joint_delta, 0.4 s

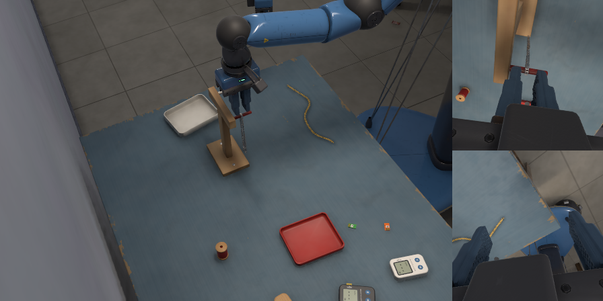R joints -29 35 68 0 -103 29, 569 50 981, 0 0 -100, 0 -100 0, 94. L joints 21 45 59 0 -104 -86, 640 428 1031, 0 1 -100, -91 -41 0, 17. Torso joints 782. Camera 590 1362 1988, 7 -64 -77, -100 0 -8

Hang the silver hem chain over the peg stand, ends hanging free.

R500500499500500500500 L500496528500474500500
